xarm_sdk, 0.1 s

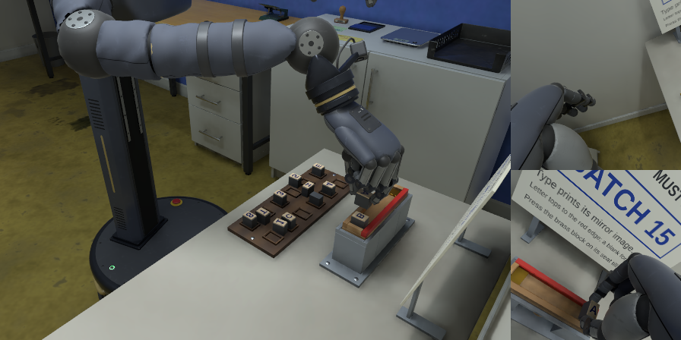R 698 -382 126, 0 0 -100, 96 -29 -1, 8, tips 15 30 124, 15 62 126, 7 44 64, -10 41 57, -22 41 52. L 545 4 315, 0 0 -100, -100 0 0, 96, tips 15 12 123, 21 -106 124, 4 -106 125, -13 -107 122, -28 -104 102. Base. Camera 748 -896 481, -34 77 -54, 91 40 0
right.set_servo_cartesian([697.7, -382.2, 125.7, -179.7, -0.1, 72.9])
right.set_gripper_position(67)
right.move_thumb(15.2, 30.4, 124.2)
right.move_index(15.2, 62.1, 125.7)
right.move_middle(6.9, 43.9, 64.3)
right.move_ring(-9.6, 41.0, 57.0)
right.move_little(-21.5, 40.7, 51.8)
left.set_servo_cartesian([545.1, 3.9, 315.2, 179.9, 0.1, -89.9])
left.set_gripper_position(850)
left.move_thumb(15.1, 12.0, 123.1)
left.move_index(21.1, -105.7, 124.2)
left.move_middle(4.0, -106.2, 125.3)
left.move_ring(-12.5, -106.9, 121.6)
left.move_little(-28.1, -104.4, 102.2)
base.move(0.0, 0.0, 0.0)

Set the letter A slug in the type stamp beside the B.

right.set_servo_cartesian([704.1, -385.3, 123.3, -180.1, 0.0, 72.8])
right.set_gripper_position(0)
right.move_thumb(16.0, 44.0, 120.3)
right.move_index(17.2, 48.9, 121.4)
right.move_middle(6.8, 44.8, 62.8)
right.move_ring(-10.1, 41.6, 56.5)
right.move_little(-21.2, 40.8, 51.3)
left.set_servo_cartesian([544.8, 3.8, 315.2, 179.9, 0.0, -89.9])
